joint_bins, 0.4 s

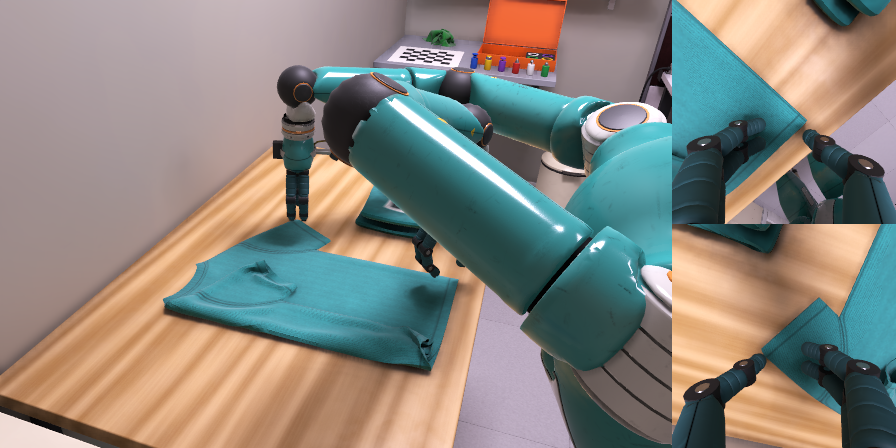R joints 103 62 -61 78 86 -95 -73, 617 -253 53, 1 0 -100, -38 93 -1, 38, tips 0 -28 145, 12 27 147, -12 27 147. L joints 143 11 -92 94 -72 70 -29, 313 -181 50, 0 -1 -100, -74 -67 0, 40, tips 0 29 146, 12 -28 147, -12 -28 146. Torso joints 336. Base. Camera 213 616 572, 30 -81 -50, -93 -36 2

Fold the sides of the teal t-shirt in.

126 125 127 126 126 131 128 77 128 128 128 128 128 128 128 128 128 125 126 125 126 125 126 127 81 128 128 128 128 128 128 128 128 128 128 128 128 128
